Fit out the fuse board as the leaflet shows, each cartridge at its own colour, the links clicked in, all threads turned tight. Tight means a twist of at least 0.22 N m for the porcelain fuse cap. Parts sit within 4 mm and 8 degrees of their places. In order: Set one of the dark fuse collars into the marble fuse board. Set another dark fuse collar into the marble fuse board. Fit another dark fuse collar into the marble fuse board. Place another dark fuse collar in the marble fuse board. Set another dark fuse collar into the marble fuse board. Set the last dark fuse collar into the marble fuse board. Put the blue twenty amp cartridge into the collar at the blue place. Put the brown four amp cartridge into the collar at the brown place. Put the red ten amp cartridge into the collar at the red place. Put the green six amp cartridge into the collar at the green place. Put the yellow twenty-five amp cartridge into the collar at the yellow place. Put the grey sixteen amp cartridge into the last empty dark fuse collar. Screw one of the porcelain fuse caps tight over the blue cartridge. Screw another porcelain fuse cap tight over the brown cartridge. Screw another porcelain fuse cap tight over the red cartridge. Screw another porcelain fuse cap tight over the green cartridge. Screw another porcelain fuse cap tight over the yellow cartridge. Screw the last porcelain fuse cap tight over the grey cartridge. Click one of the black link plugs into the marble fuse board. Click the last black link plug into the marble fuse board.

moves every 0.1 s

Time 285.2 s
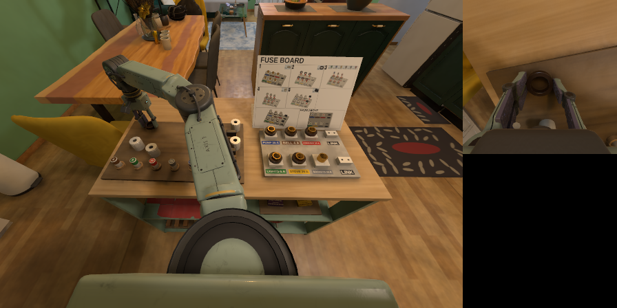C553 R405622390500600500597500476048e478563337 E501553

R509462497
R520453494
R538460489500501500500
R554475485
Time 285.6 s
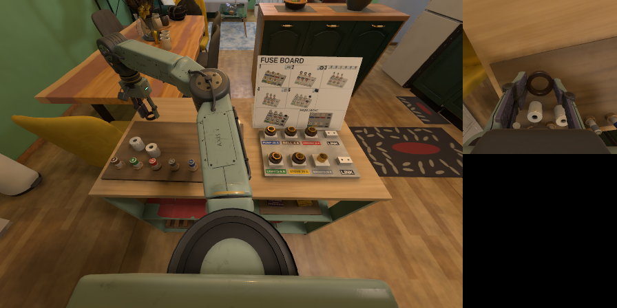C553 R416606387500600501597500475048e488554338 E501553

R565489483499502500500
R567496481498502500500
R567500480498503499500
R568500480499503499500
